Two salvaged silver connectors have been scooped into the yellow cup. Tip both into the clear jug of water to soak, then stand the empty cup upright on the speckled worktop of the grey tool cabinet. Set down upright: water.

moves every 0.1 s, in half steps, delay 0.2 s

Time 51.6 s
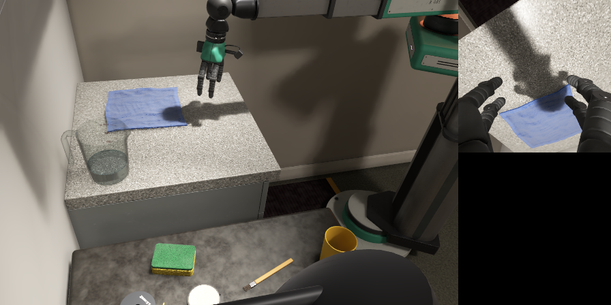C539 R497646509488599495486494401094t518444647i518554647m482554647r482446647e527585520

R565492413493478517500t500500499i500506499m500506499r500494499
R566490415493476517500
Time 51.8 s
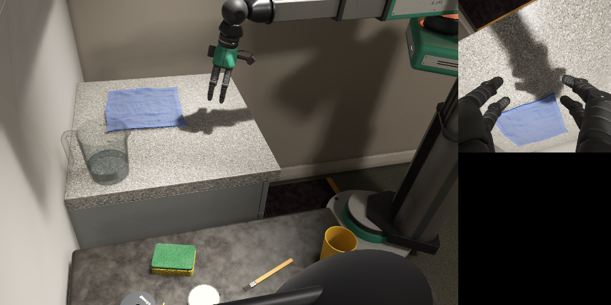C539 R504645499482598492494491401089t518445647i518550647m482550647r482450647e538585514

R566490415492474518500
R566488415492474520500
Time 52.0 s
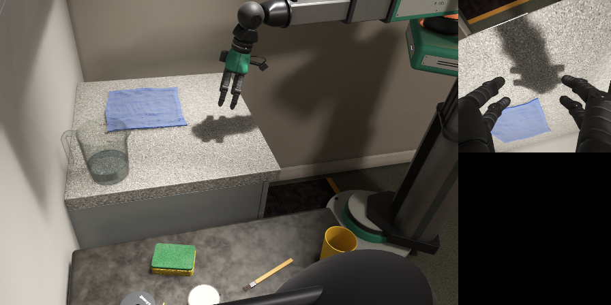C539 R511644490477597488503489401091t518446647i518553647m482553647r482447647e548585508

R564486416492474520500i500501500m500501500
R564484416492474520500
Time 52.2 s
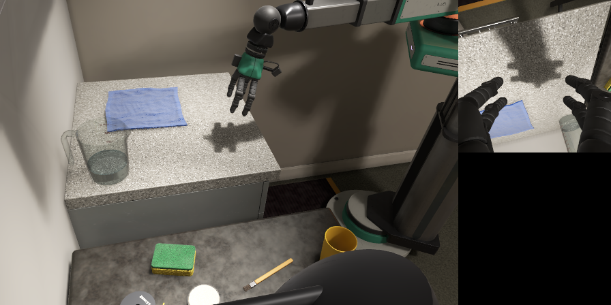C539 R519643480471594483514486402095t518445647i518555647m482555647r482445647e558585503

R565482418492474520500
R565480418492472520500
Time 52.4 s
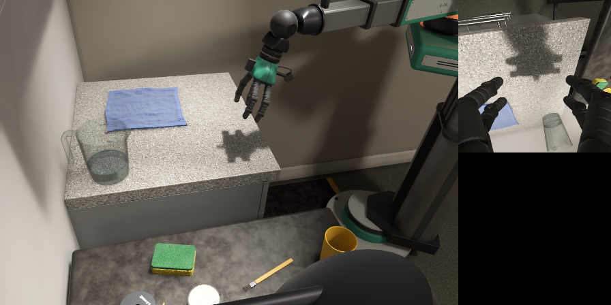C539 R526641471466591477525485404095t518445647i518556647m482556647r482445647e568585498

R564480416492472520500
R564480416494474519500
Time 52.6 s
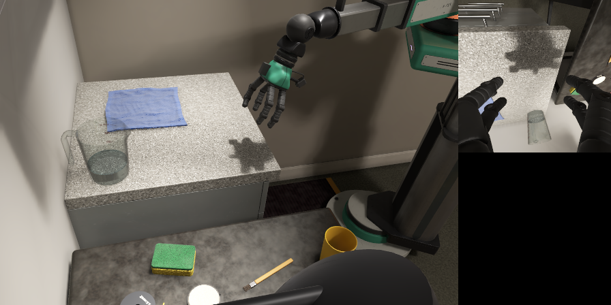C539 R533639461462588471536485408095t518445647i518556647m482556647r482445647e577585494

R564478416494474519500
R562478417492474518500
